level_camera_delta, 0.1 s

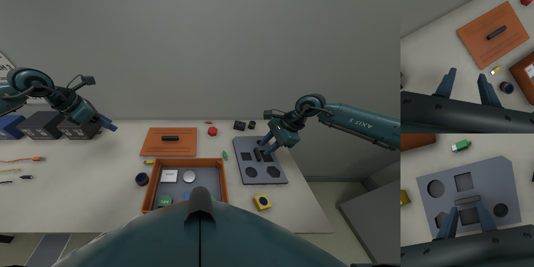R 259 420 330, -30 95 -1, -2 0 100, 36. L -332 330 366, 30 90 30, 71 -1 -70, 43. Base. Head 0 46. Camera 497, 0 72 70, 100 0 0

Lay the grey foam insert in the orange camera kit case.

R498506500500500500540 L500500500 E501499
